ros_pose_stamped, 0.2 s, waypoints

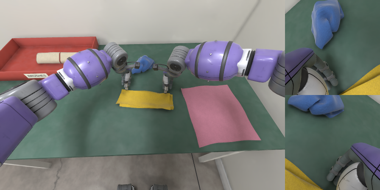R 523 -118 33, -34 3 -94, 93 -9 -34, 20, tips 15 29 125, 21 64 126, 4 64 125, -13 65 122. L 544 80 33, -35 3 -94, -93 9 35, 21, tips 15 -29 124, 21 -64 126, 4 -65 125, -13 -65 122. Base. Head 0 56. Camera 138 0 547, 56 0 -83, 0 -100 0
right_pose: {position: {x: 0.5231, y: -0.1178, z: 0.0329}, orientation: {x: -0.727, y: -0.664, z: 0.117, w: 0.129}}
right_gripper: {position: 0.0203}
right_thumb: {thumb_x: 0.0150, thumb_y: 0.0289, thumb_z: 0.1247}
right_index: {index_x: 0.0210, index_y: 0.0642, index_z: 0.1256}
right_middle: {middle_x: 0.0038, middle_y: 0.0642, middle_z: 0.1253}
right_ring: {ring_x: -0.0128, ring_y: 0.0646, ring_z: 0.1216}
left_pose: {position: {x: 0.5435, y: 0.0798, z: 0.0326}, orientation: {x: 0.663, y: -0.728, z: -0.129, w: 0.121}}
left_gripper: {position: 0.0206}
left_thumb: {thumb_x: 0.0152, thumb_y: -0.0288, thumb_z: 0.1241}
left_index: {index_x: 0.0206, index_y: -0.0644, index_z: 0.1256}
left_middle: {middle_x: 0.0041, middle_y: -0.0645, middle_z: 0.1251}
left_ring: {ring_x: -0.0127, ring_y: -0.0648, ring_z: 0.1216}
base: {forward: 0.0000, left: 0.0000, turn_left: 0.000}
head: {pan: 0.000, tilt: 0.977}

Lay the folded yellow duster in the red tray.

right_pose: {position: {x: 0.5255, y: -0.1179, z: 0.0444}, orientation: {x: -0.732, y: -0.668, z: 0.088, w: 0.097}}
right_thumb: {thumb_x: 0.0150, thumb_y: 0.0290, thumb_z: 0.1247}
right_middle: {middle_x: 0.0038, middle_y: 0.0641, middle_z: 0.1254}
right_ring: {ring_x: -0.0128, ring_y: 0.0653, ring_z: 0.1215}
left_pose: {position: {x: 0.5450, y: 0.0806, z: 0.0441}, orientation: {x: 0.667, y: -0.733, z: -0.094, w: 0.089}}
left_thumb: {thumb_x: 0.0153, thumb_y: -0.0289, thumb_z: 0.1241}
left_middle: {middle_x: 0.0045, middle_y: -0.0652, middle_z: 0.1250}
left_ring: {ring_x: -0.0129, ring_y: -0.0653, ring_z: 0.1211}
